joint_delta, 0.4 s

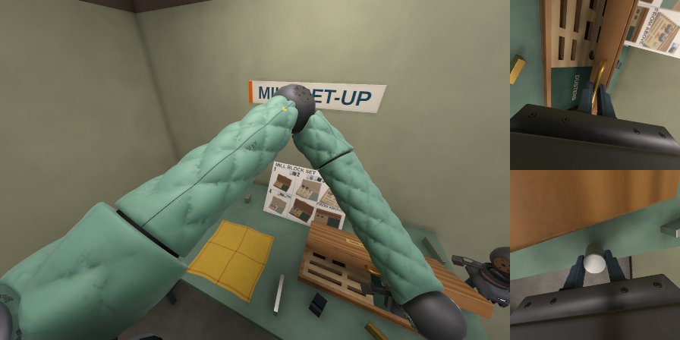R joints 55 74 -76 101 76 -73 -58, 674 -564 911, 1 0 -100, 100 -5 1, 35. L joints 107 -10 -121 119 -128 83 48, 537 -241 1057, 70 -3 -71, 71 -3 70, 10. Torso joints 830. Base. Head 22 32. Camera 146 24 1611, 78 32 -53, 37 -93 -1

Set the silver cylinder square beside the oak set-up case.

R496498499497498504500465 L501500501500499500500497 B500500500
